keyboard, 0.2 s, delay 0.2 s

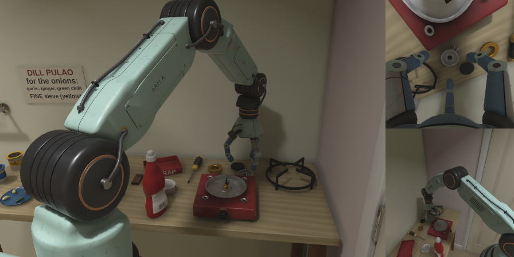R 145 518 921, -5 100 -2, -36 0 93, 79, tips 0 -52 146, 38 22 146, -39 23 147. Base. Camera 598, -2 40 92, 100 5 0

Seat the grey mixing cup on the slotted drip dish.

> f7 x29 thumb 0 8 -2 index -16 -9 -4 middle 16 -9 -4
